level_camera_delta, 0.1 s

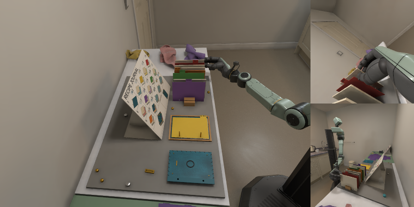R 245 693 1112, -97 0 25, 25 1 97, 10, tips 19 42 148, 30 71 150, 8 71 150, -13 49 80. Base. Camera 817, -6 67 74, 100 8 0

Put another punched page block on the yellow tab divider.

R497500500500500500501t500499500i500500500m500500499r500499500 B500500500
